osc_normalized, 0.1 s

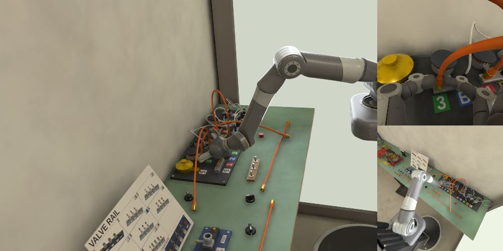R 824 76 50, 83 -26 -49, -28 -96 4, 9, tips 0 -19 157, 30 126 155, 0 13 160, -30 123 158. Base. Camera 273 1548 1019, 33 -82 -46, -94 -32 -12

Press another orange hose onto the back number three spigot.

[-0.001, 0.000, 0.004, 0.000, 0.000, 0.000, 0.85, 0.000, -0.014, 0.001, 0.000, 0.000, 0.000, 0.000, 0.010, 0.000, 0.000, 0.000, 0.000, 0.000, 0.000, 0.000]
